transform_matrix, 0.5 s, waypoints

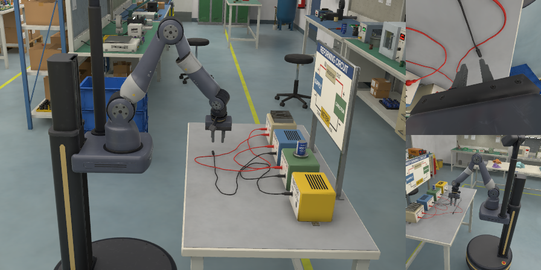R 458 100 87, 2 37 -93, -100 5 0, 30. Base. Camera 343 -1799 853, 2 93 -37, 100 -1 3
matrix: -0.045 -0.999 0.022 0.458 -0.927 0.050 0.373 0.100 -0.374 -0.004 -0.928 0.087; gripper: 0.030
base: 0.000 0.000 0.000

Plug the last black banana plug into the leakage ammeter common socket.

matrix: 0.079 -0.997 -0.025 0.444 -0.924 -0.082 0.373 0.127 -0.374 -0.006 -0.928 0.053
